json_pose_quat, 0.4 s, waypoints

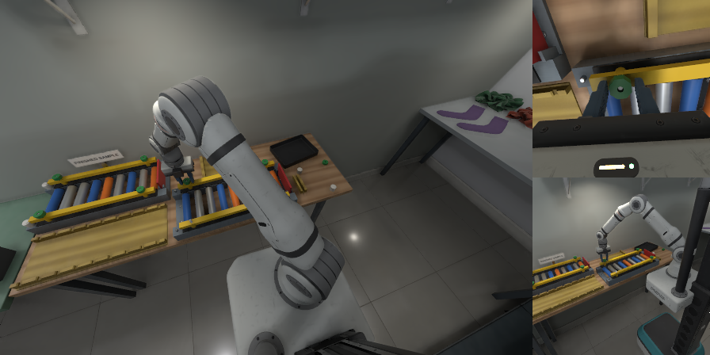R 549 334 102, 0 0 -100, -1 -100 0, 37. Base. Camera -4 129 740, 59 -17 -79, -28 -96 0
{"arm": {"position": [0.549, 0.334, 0.102], "rotation": [0.001, -1.000, 0.006, -0.001], "gripper": 0.037}, "base": [0.000, 0.000, 0.000]}

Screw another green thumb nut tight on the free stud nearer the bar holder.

{"arm": {"position": [0.549, 0.334, 0.103], "rotation": [0.002, -0.899, -0.439, -0.001]}, "base": [0.000, 0.000, 0.001]}
